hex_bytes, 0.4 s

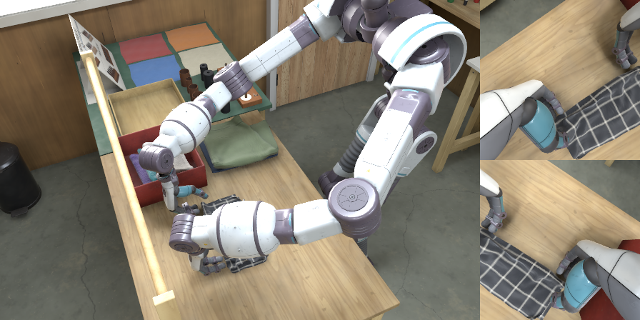R -193 1160 958, 74 62 26, -55 78 -29, 44, tips 21 26 153, 30 90 155, 6 90 155. L -98 1161 742, 72 61 34, 58 -79 18, 44, tips 21 -26 153, 30 -90 155, 6 -90 155. Base. Camera 1221, -3 71 71, 100 4 0

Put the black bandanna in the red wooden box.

80481C772800800800A108008008008008008008008008007FF7F176F800800800A1D800800800800800800800800800800800800
